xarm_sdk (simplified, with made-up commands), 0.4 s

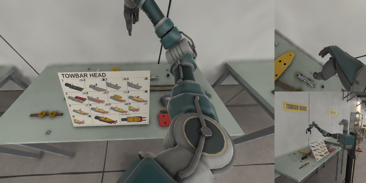R 576 -472 347, 0 -2 -100, 76 -65 1, 66, tips 15 6 124, 24 87 126, 7 87 126, -10 40 66, -21 39 59. Base. Head -45 50. Camera 107 -60 553, 45 -45 -77, -71 -70 0
arm.set_servo_cartesian([576.1, -471.8, 346.9, 179.4, 1.1, 49.6])
arm.set_gripper_position(587)
arm.move_thumb(14.5, 6.0, 124.0)
arm.move_index(23.6, 87.3, 125.7)
arm.move_middle(6.7, 87.4, 125.7)
arm.move_ring(-10.1, 40.1, 66.2)
arm.move_little(-21.5, 38.8, 59.2)
base.move(0.0, 0.0, 0.0)
head.move(-45.2, 50.0)

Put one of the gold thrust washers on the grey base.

arm.set_servo_cartesian([674.8, -435.4, 351.4, 179.0, 1.2, 49.6])
arm.set_gripper_position(589)
arm.move_thumb(14.6, 5.7, 124.5)
arm.move_index(23.6, 87.5, 125.7)
arm.move_middle(6.7, 87.6, 125.7)
arm.move_ring(-10.2, 40.2, 65.6)
arm.move_little(-20.5, 38.8, 58.9)
base.move(0.0, -0.1, 0.0)
